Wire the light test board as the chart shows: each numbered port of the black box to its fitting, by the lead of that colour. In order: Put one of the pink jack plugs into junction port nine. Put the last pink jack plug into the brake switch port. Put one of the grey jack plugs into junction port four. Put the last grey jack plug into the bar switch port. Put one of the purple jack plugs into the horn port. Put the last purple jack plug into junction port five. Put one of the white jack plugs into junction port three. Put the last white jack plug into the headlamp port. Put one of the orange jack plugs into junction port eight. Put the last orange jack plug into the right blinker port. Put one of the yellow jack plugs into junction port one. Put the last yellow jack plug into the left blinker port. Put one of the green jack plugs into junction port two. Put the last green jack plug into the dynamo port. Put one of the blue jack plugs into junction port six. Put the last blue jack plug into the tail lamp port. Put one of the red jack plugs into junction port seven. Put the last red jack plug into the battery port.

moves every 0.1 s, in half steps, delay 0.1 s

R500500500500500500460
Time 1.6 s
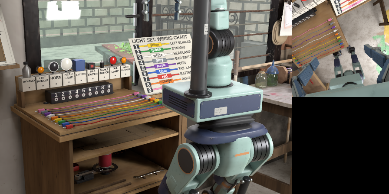C515 R520541711501600500589500546138e554461630

R492510504502508501460
R482528509506518502460
R467548516509530503460
R455564520513542505460
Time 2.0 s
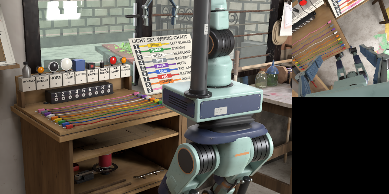C515 R518545712500600502593499538112e553461630

R449574524515550505460
R448576526516552503460
R448576526516552502460
R446578526517552500460
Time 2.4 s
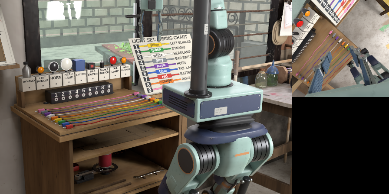C515 R507561717501599513600499502054e548463634

R447578524517552500472
R449578524518552498500
R449578524518552496500
R446578526517552493500
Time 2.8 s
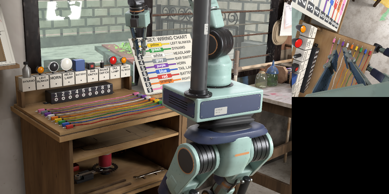C515 R494580723512596524591499459019e529470641

R448580526515552493500e385568519
R450584527513552492500
R461588527512546491500
R477594528509536493500
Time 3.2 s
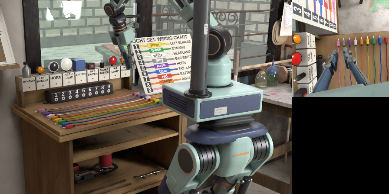C515 R485595728526593526572499431019e510482645

R495584526508524494500
R509562518
R509536510502502501500
hold
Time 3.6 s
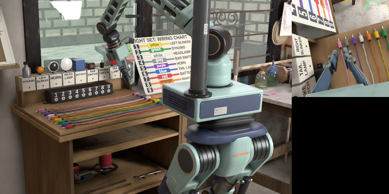C515 R485612733534590526561500420019e497499651

hold
R500498500
hold
R507510505
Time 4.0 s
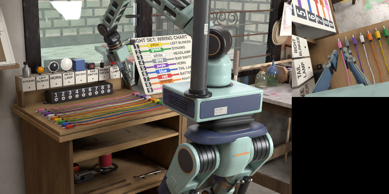C515 R485612733534591526561500421019e497499652

R513528511
R520540516
R519542517
R516540514
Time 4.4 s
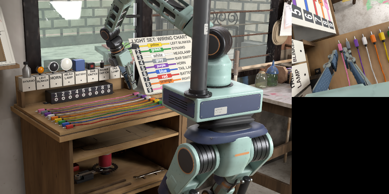C515 R488619736534591526561500421019e496502655

R513536511500500500481
R510524508
hold
hold
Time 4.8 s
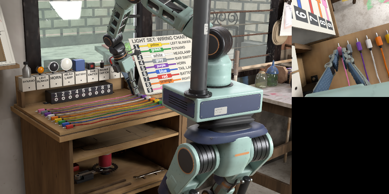C515 R490625738534591526561500421012e495506657

hold
hold
hold
R498484499
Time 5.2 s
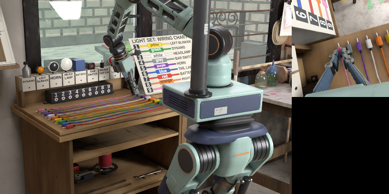C515 R490625738534591526561500421011e495505657

R496456499
R497428497
R496410494500498500500
R491406490500484500500
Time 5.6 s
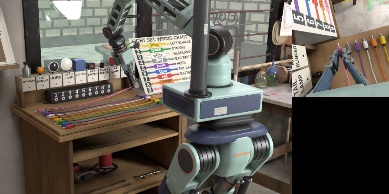C515 R490613737533591526561500421011e497500655

R484414486500466500500
R481434483501454498500
R479454482501446498500
R479470482500444500500
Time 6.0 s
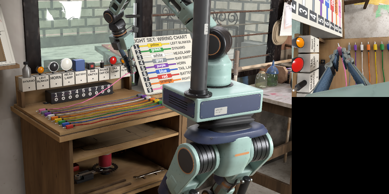C515 R486597734525591534580500440011e505487647

R479478482500444500500
R479484482500446500500
R481486483500444500500
R480490484500444500500
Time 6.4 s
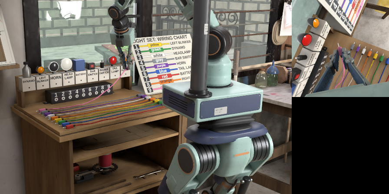C515 R481592730509590542598500479011e515478642

R479494482500444500500
R479498482500444500500
R478500484499444502500
R477510486499444502500
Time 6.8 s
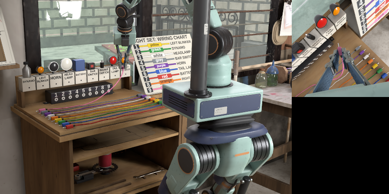C515 R476592726489591541596500526011e527472644

R477520488500444500500
R477544492500452500500
R479572499500464500500
R483594507500480500500
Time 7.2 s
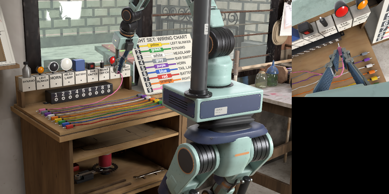C515 R472601724476591535581500558011e530474654

R485596512499492502500
R490582511
R492564512
R495540509
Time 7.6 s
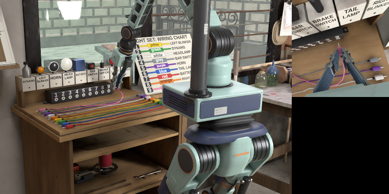C515 R469617726474591533579501561011e524482662

R497516503
hold
hold
hold
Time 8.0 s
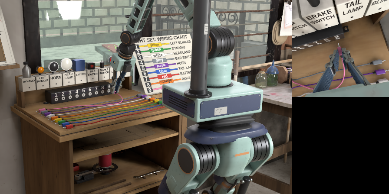C515 R468621727474590534579500561011e521486665

R498502506
R493502513
R491504514
R492502512
R492500510
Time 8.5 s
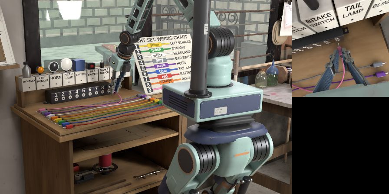C515 R467622729474591533579500561011e520487666

R492500512
R489500513
R488498515
R488496517500500500500
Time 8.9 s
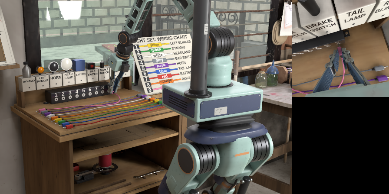C515 R466622731474591533579500561011e520488667

R484498520
R485498518
R484498520
hold
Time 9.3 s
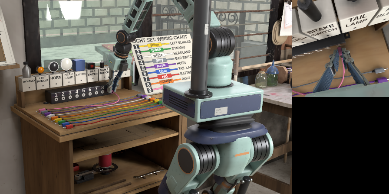C515 R464622733475591532579500561011e520490669

hold
R495498507
R500498500
R501498496
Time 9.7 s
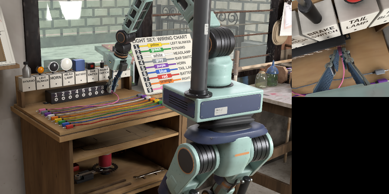C515 R464622733475591532579500561011e520490669

R503498497
hold
hold
R500500500
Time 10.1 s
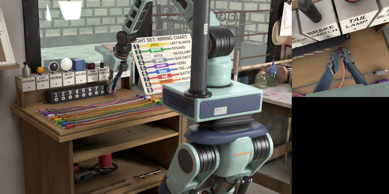C515 R464622733474591533579500561011e520489668

hold
hold
hold
R501500498500500500510
